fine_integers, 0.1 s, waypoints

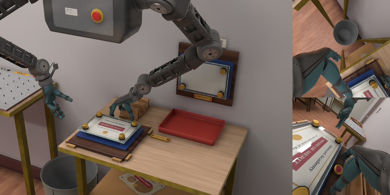R 207 8 37, -1 0 -100, 0 100 0, 96, tips 16 -11 123, 23 106 124, 6 102 126, -10 40 66. L 89 241 94, 0 -87 -50, 0 -50 87, 96, tips 15 12 123, 24 -106 124, 6 -106 125, -10 -41 66. Base. Camera -1231 -764 1025, 80 36 -47, 42 -91 1
20677,791,3715,-65,-31308,-45,9600,1640,-1071,12333,2326,10585,12420,618,10246,12554,-995,3995,6566,8891,24057,9407,20947,-36,-43,9600,1476,1207,12302,2403,-10612,12406,647,-10590,12515,-988,-4067,6550,0,0,0

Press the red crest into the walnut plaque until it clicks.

20677,747,3733,-67,-31308,-45,9600,1527,-1180,12289,2355,10573,12449,653,10589,12518,-1044,4019,6529,8790,24026,9431,20947,-35,-45,9600,1482,1205,12303,2396,-10630,12460,639,-10605,12474,-987,-4046,6504,1,-12,-2
